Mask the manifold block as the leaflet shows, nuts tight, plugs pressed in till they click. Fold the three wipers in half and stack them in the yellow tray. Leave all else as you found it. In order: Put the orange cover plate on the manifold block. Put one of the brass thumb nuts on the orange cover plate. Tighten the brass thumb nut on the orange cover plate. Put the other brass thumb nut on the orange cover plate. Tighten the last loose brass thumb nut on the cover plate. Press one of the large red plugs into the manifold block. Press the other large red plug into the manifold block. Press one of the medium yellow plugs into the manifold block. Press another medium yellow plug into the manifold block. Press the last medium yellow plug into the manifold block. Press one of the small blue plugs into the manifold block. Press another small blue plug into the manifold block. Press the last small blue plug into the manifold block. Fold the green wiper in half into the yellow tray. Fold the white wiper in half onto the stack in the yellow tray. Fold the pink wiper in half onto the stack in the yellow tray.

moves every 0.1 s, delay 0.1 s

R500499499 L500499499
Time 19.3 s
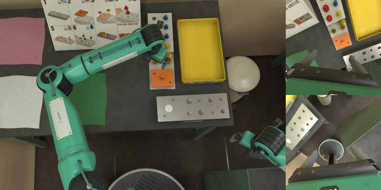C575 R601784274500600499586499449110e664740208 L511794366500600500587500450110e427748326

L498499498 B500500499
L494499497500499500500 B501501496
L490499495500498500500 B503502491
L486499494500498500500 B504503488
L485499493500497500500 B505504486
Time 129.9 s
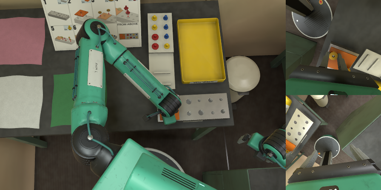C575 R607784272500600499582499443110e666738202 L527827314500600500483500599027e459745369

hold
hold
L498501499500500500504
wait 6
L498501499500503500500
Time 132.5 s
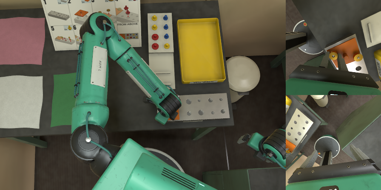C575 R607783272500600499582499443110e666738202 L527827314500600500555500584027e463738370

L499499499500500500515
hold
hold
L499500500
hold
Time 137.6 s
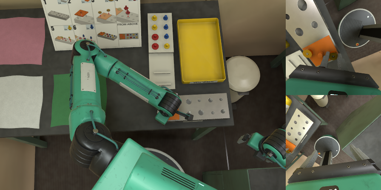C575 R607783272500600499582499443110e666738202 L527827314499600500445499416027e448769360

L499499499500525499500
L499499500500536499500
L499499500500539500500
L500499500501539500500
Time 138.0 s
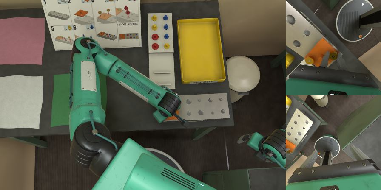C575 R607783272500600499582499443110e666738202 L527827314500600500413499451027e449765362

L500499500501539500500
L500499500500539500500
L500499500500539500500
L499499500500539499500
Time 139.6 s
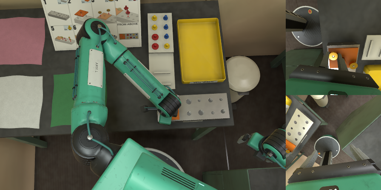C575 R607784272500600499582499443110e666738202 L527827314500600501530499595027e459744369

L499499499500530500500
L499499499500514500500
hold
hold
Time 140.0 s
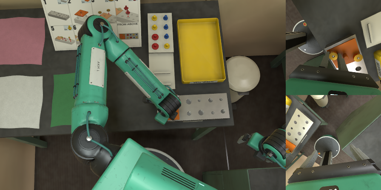C575 R607784272500600499582499443110e666738202 L527827314500600501555499584027e461741370

L499499499500500500515
hold
hold
hold
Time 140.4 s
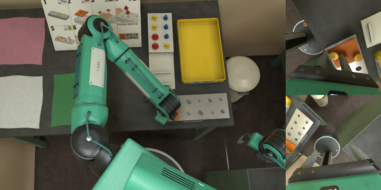C575 R607783272500600499582499443110e666738202 L527827314500600501555499584042e461741370

hold
L500500500500487500500
L500500500500463500500
L498500500500446500500
L498499500501442500500
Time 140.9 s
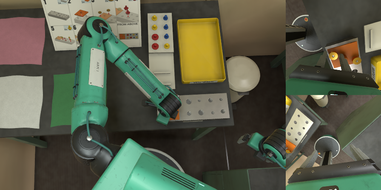C575 R607784272500600499582499443110e666738202 L527827314500600500521500598042e458746369

L499499499501441500500
L500500499500441500500
L500500499500441500500
L500499499501441500500
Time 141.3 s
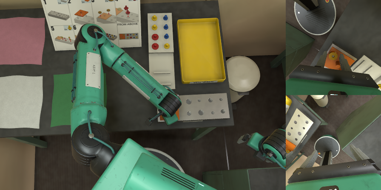C575 R607783272500600499582499443110e666738202 L527827314499600500436499577042e454755366

L499499499501441500500
L499500499500442500500
L500500499500442500500
L500500500500441500500
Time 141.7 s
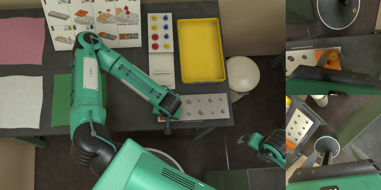C575 R607783272500600499582499443110e666738202 L527827314499600500400499499042e450763363

L499499499500441500500
L499499499500441500500
L499500499501455500500
L499500499501479500500
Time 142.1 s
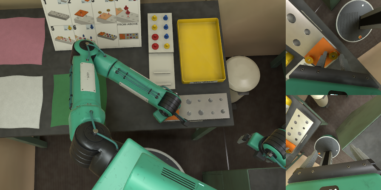C575 R607783272500600499582499443110e666738202 L527827314500600499437499422042e446771358

L500499499500495500500
hold
hold
hold
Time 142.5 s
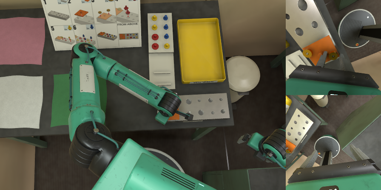C575 R607783272500600499582499443110e666738202 L527827314500600499445499416042e446771358

L499500500500500500494
hold
hold
L499499499500500500494
hold
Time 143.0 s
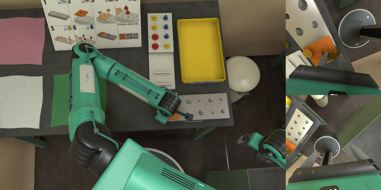C575 R607783272500600499582499443110e666738202 L527827314500600499445499416030e446771358

L499499499500500500494
hold
L499499499500500500494
hold
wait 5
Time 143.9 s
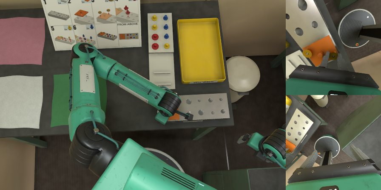C575 R607783272500600499582499443110e666738202 L527827314500600499445499416027e446771358

L499499499500509500500
L499499499500525500500
L499499499500536500500
L499499500500539500500
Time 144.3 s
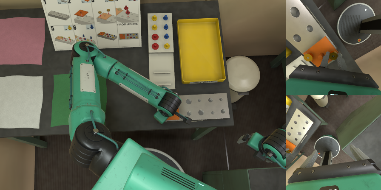C575 R607783272500600499582499443110e666738202 L527827314499600499421499438027e448769360

L499499500500539500500
L499500500500539499500
L499500500500539499500
L499499499500539500500
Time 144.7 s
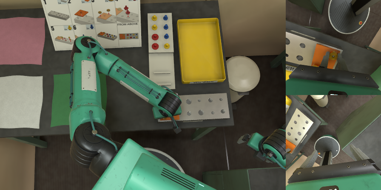C575 R607783272500600499582499443110e666738202 L527827314499600500400499493027e449764362

L499499499501539500500
L499499499500539500500
L499499499500539500500
L499499499500539500500
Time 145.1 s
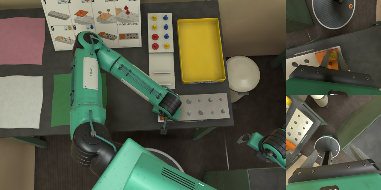C575 R607784272500600499582499443110e666738202 L527827314499600500414499550027e452759365

L499499499500539500500
L499499499500539500500
L499499499500539500500
L499500499500539500500
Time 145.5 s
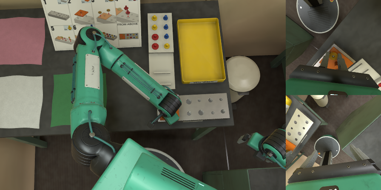C575 R607783272500600499582499443110e666738202 L527827314499600501457499590027e455754367

L499500499500539500500
L499500499500539500500
L499499500500539500500
L499499500500539500500
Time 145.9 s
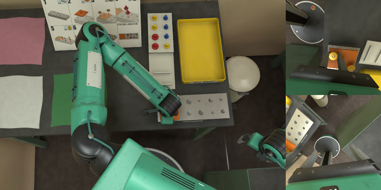C575 R607784272500600499582499443110e666738202 L527827314500600501515499599027e457748368

L499499500500539500500
L499499500500530500500
L499499499500514500500
hold
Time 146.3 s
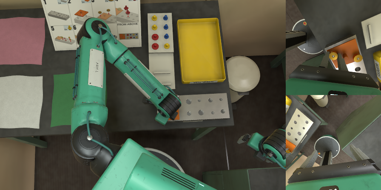C575 R607784272500600499582499443110e666738202 L527827314500600501554499584027e459744369

hold
hold
L499499499500500500515
hold
hold
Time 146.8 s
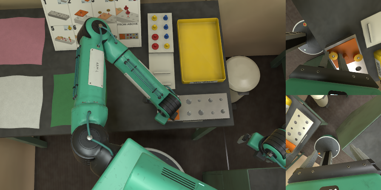C575 R607783272500600499582499443110e666738202 L527827314500600501555499584042e459744369

hold
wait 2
L499500500500487500500
L499500500500463500500
L499499499500446500500
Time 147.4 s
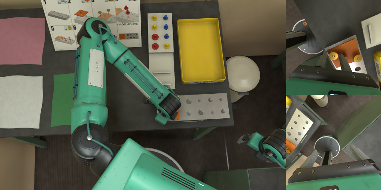C575 R607783272500600499582499443110e666738202 L527827314500600501541499591042e458747369

L499499499500442500500
L500500499501441500500
L500500499501441500500
L499499499500441500500
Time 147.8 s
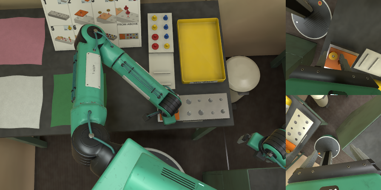C575 R607783272500600499582499443110e666738202 L527827314499600501455499589042e454755366

L499499500500441500500
L499500499500441500500
L499500499500442500500
L499500499501442500500
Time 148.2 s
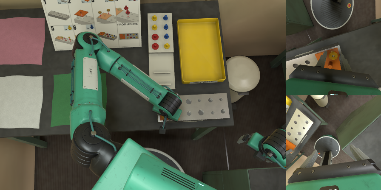C575 R607783272500600499582499443110e666738202 L527827314499600499402499520042e449764362

L500499499501441500500
L500499499500441500500
L500500500500441500500
L499500500500455500500
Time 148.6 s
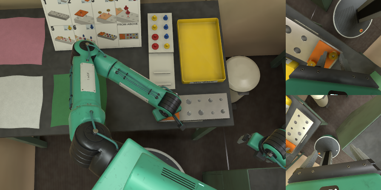C575 R607783272500600499582499443110e666738202 L527827314500600499423499436042e446772358

L499499499500479500500
hold
L500500499500500500500
hold
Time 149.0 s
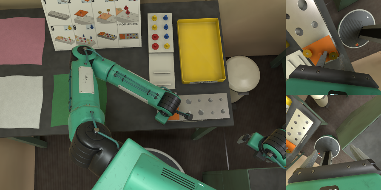C575 R607783272500600499582499443110e666738202 L527827314500600499445499416042e445774357

hold
hold
L499499499500500500494
hold
L499499500500500500494
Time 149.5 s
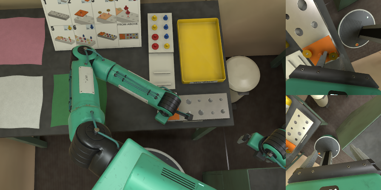C575 R607783272500600499582499443110e666738202 L527827314500600499445499416036e445774357

L499499500500500500494
L499499499500500500494
L499500499500500500494
L499500499500500500494
